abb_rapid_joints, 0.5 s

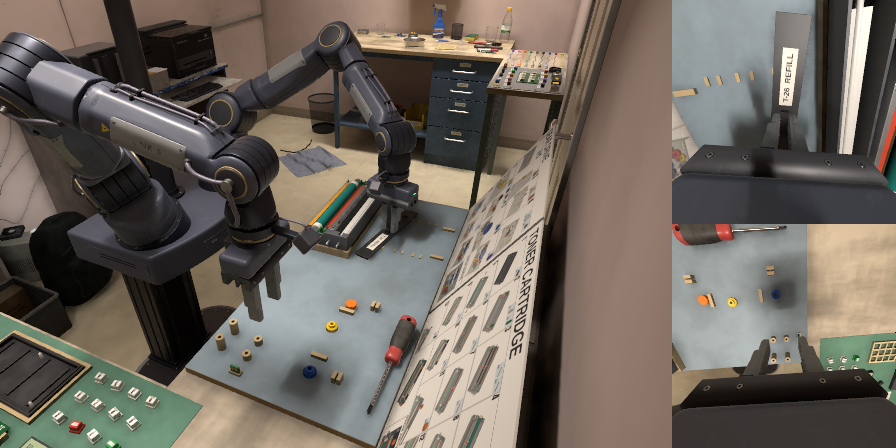R joints 27 28 27 83 -34 73 7, 503 -336 167, 0 0 -100, 0 -100 0, 40. L joints 9 55 30 81 -50 64 -62, 551 123 36, 0 -1 -100, -98 21 0, 11. Torso joints 517. Base. Camera 818 -738 636, -36 75 -55, 91 42 -2
T_ROB_R: MoveAbsJ [27.3,28.4,26.8,82.9,-34.3,73.1,7.2], vmax, fine, tool0;
T_ROB_R: g_MoveTo 40.2;
T_ROB_L: MoveAbsJ [8.6,54.8,29.9,80.9,-49.6,63.6,-62.5], vmax, fine, tool0;
T_ROB_L: g_MoveTo 10.8;
Set_torso [516.6];
Set_base [0.0,0.0,0.0];

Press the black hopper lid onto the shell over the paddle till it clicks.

T_ROB_R: MoveAbsJ [27.3,28.3,26.9,83.0,-34.2,73.0,7.2], vmax, fine, tool0;
T_ROB_L: MoveAbsJ [7.7,45.6,32.5,82.9,-44.3,70.1,-61.6], vmax, fine, tool0;
T_ROB_L: g_MoveTo 0.3;
Set_base [0.0,-0.1,0.0];
